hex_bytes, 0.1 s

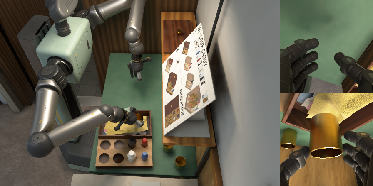R -15 1113 705, 43 80 42, -68 -2 73, 51, tips 0 -35 145, 23 37 147, 0 33 148, -23 37 147. L -20 1092 990, 0 100 0, 31 0 -95, 26, tips 0 22 145, 23 -21 147, 0 -21 147, -23 -21 146. Base. Camera 2065, 0 78 62, 100 0 0

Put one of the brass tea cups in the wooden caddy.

85F80F7BA7D48007C5B5D800800800800800800800800800800800800800800800800800800CB1800800800800800800800800800800800800800800800
